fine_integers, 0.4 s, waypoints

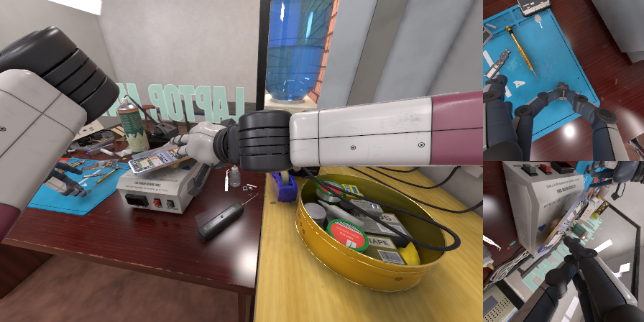R 624 269 1010, 40 85 -35, -49 52 69, 0, tips 0 24 141, 23 9 155, 0 36 158, -23 9 155. L 526 616 864, 42 -14 -89, -36 -93 -3, 9, tips 0 14 145, 23 -89 139, 0 -13 147, -23 -90 139. Camera 329 31 1180, 82 30 -49, 35 -94 0
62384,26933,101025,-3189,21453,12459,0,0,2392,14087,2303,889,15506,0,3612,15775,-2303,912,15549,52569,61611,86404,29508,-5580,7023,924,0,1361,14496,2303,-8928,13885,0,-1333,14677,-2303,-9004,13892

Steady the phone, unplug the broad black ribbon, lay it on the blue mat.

62144,26422,101025,-3184,21475,12462,0,0,3430,13079,2303,905,15500,0,2125,15786,-2303,859,15515,52564,61613,85004,29583,-5526,6938,0,0,991,14374,2303,-8895,13905,0,-759,14459,-2303,-8935,13921
